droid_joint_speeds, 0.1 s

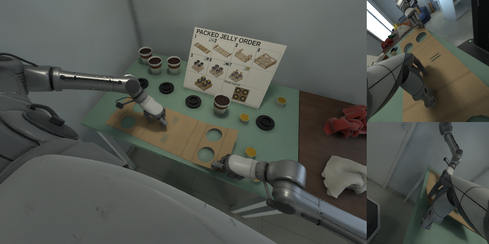R joints 31 51 -78 131 51 -30 -14, 343 -14 27, -2 31 -95, -5 95 31, 29, tips 15 20 122, 17 83 124, 7 47 80, -11 43 71. L joints 20 77 -52 117 100 -44 -63, 421 347 6, 0 0 -100, -5 100 0, 29, tips 15 -20 122, 16 -82 123, 7 -47 81, -11 -43 71. Torso joints 782. Base. Head 28 57. Camera 113 33 667, 48 26 -84, 47 -88 0

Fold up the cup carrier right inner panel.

[0.00, 0.00, 0.00, 0.00, 0.00, 0.00, 0.00, 0.71, 0.000, 0.000, 0.000, 0.000, 0.000, 0.000, 0.000, 0.000, 0.000, 0.000, 0.000, 0.000, 0.00, 0.00, 0.00, 0.00, 0.00, 0.00, 0.00, 0.68, 0.000, 0.012, 0.000, -0.012, -0.002, 0.010, 0.000, 0.000, 0.000, 0.000, 0.000, 0.000, 0.000, 0.000, 0.000, 0.00, 0.00, 0.00]
